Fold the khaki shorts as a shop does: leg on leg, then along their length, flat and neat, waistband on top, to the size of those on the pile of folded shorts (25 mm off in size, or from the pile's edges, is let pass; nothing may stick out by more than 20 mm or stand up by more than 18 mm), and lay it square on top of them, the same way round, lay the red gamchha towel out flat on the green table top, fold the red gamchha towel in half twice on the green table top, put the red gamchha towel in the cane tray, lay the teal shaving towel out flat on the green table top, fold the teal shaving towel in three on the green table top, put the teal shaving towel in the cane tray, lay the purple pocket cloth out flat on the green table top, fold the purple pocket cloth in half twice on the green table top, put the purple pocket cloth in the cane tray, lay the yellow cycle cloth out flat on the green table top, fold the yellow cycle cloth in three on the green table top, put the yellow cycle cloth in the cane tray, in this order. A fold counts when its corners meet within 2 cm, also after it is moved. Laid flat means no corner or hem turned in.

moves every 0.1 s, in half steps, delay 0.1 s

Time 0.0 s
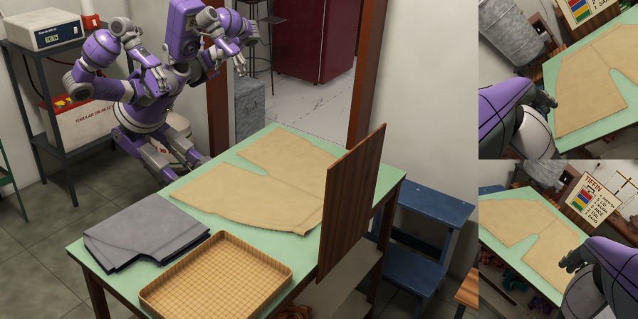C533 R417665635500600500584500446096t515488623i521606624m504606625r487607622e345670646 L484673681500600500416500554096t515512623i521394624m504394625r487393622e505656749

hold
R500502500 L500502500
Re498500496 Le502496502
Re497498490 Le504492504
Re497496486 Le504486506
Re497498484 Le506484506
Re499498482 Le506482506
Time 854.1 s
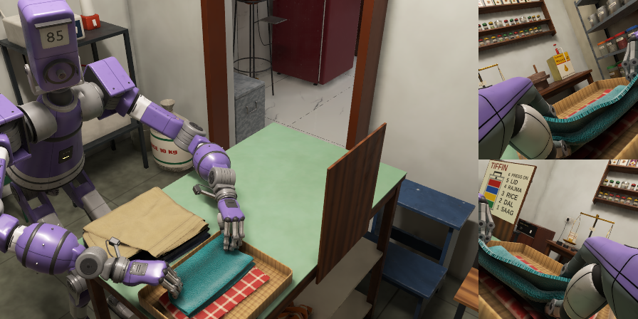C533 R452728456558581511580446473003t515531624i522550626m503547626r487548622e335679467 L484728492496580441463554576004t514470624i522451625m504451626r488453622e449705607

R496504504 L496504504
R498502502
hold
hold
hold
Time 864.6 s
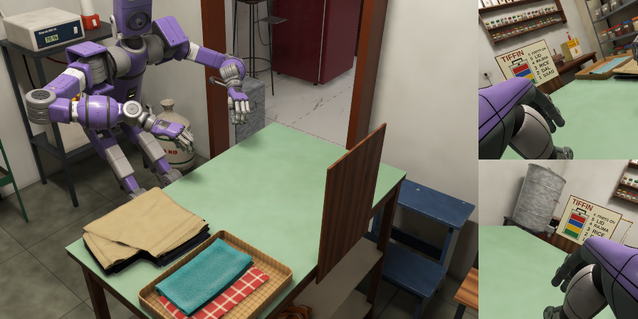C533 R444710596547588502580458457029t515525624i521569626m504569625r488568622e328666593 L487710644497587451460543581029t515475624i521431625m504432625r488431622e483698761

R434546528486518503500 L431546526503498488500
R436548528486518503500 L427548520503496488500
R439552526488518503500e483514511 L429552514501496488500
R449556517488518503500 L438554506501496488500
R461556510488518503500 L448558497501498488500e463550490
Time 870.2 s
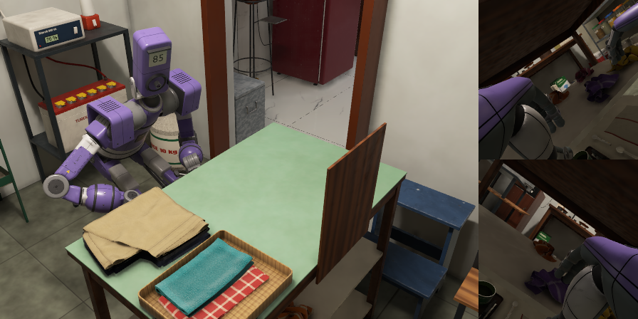C533 R424814592545583468567444451066t515507624i521588626m504588625r488588622e318758608 L454809638519585451469553579029t515475624i521431625m504432625r488431622e428794755

R528528460496488492500 L509510487496506498500
R530530462496486492500e520528505 L509510485496504498500
R532530462496486492500e524530507 L509510483494504498500
R532530466496488492500e527536512 L511512481494506498500
R532530468496490494500 L511514481494508498500
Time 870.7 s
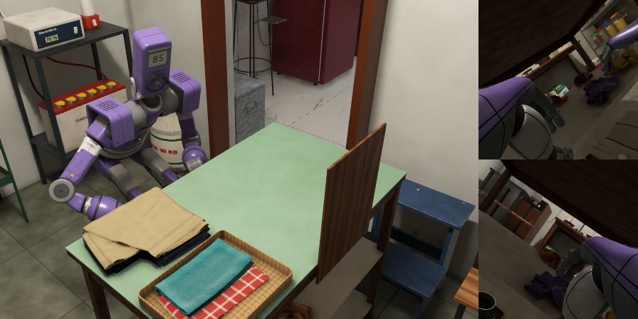C533 R432821582555578471568438462070t515505624i521589626m504589625r488589622e323766609 L456812635518582446473557578029t515475624i521431625m504432625r488431622e433794753

R534534468 L513516479492510498500
R538536470 L515518475490512497500
R535536476 L516520471488512497500
R527538480 L518524469488512497500
R517534487 L518522471490512497500
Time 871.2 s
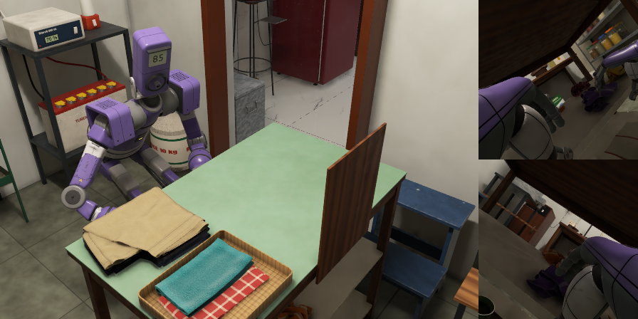C533 R441830574557577471569436465070t515505624i521589626m504589625r488589622e334775612 L459816628515577438482564575029t515475624i521431625m504432625r488431622e442794749

R510526493 L515518477492510496500
R504516498 L509510487
hold
L500500500
hold
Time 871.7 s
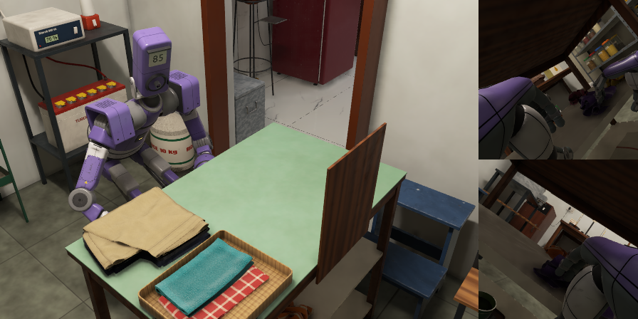C533 R443835573557577471569436465070t515505624i521589626m504589625r488589622e337777612 L462819624513574434487567573029t515475624i521431625m504432625r488431622e446793747

hold
hold
L498500500
L498500498
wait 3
R500502500
R500506500
R500510500
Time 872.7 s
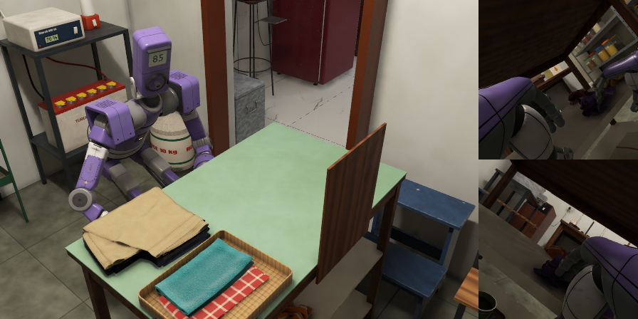C533 R443835573557577471569436465070t515505624i521589626m504589625r488589622e337777612 L462819623513574434487567573029t515475624i521431625m504432625r488431622e446793747

R500514500
R500516500
R500516500
R500512500
R500510500
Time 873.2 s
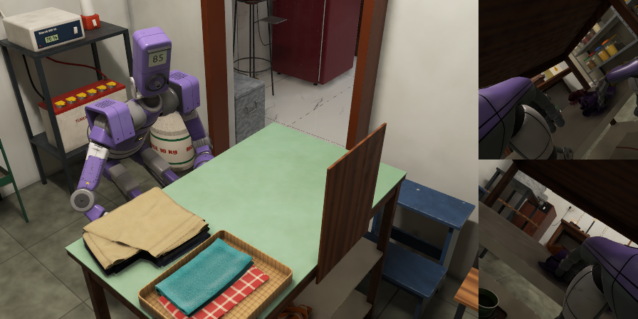C533 R443839573557577471568436465070t515505624i521589626m504589625r488589622e339777612 L462819623513574434487567573029t515475624i521431625m504432625r488431622e446793747

hold
hold
hold
R496502500i500499499
R492502502
R490502507
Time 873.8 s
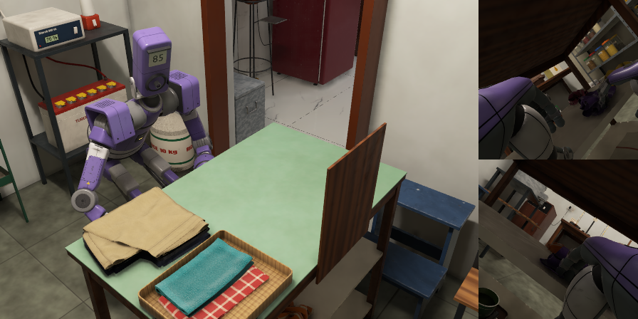C533 R442839573557577471568436465071t515504624i521590625m504590625r488589622e339777612 L462819623513574434487567573029t515475624i521431625m504432625r488431622e446793747

R488500509
R487500509m500499500
R485502509i500498501
R487502509
R487500509
